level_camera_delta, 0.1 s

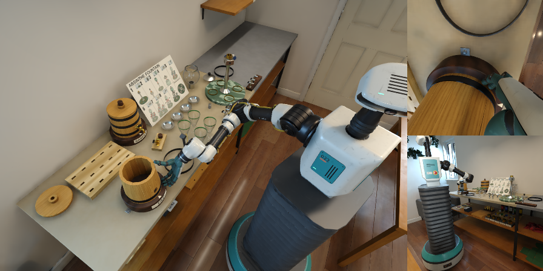R -191 921 602, -92 11 -37, 11 99 1, 96, tips 15 -33 109, 21 126 110, 4 127 109, -12 127 108, -30 122 87. Base. Camera 1857, 2 74 68, 100 -3 0

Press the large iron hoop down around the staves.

R492502499500500501500t500500500i500500500m500505498r500501499l500500500 B500500500
